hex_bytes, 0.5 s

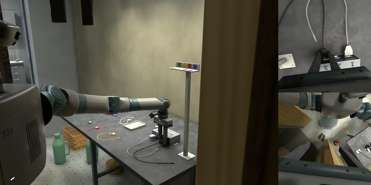R -130 -33 493, 0 100 0, 15 0 99, 128. L 139 680 1355, 0 100 0, -61 0 79, 30. Base. Camera 703, 0 25 97, 100 2 0

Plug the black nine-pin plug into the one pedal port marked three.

8087F37FE8008008000007D88017AB80280D7FEA037FE7FC801
